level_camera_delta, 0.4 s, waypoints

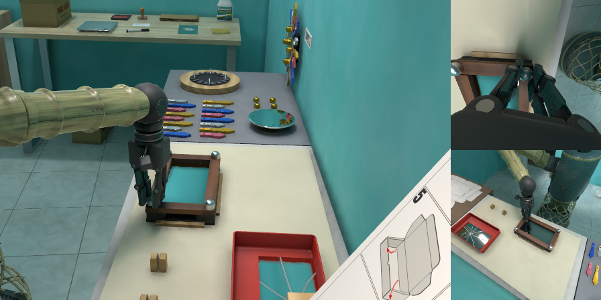R -151 612 964, 1 100 0, -96 1 27, 21. Base. Camera 694, 2 45 89, 100 -3 0

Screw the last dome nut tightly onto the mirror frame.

R500501500500597500497 B500500500
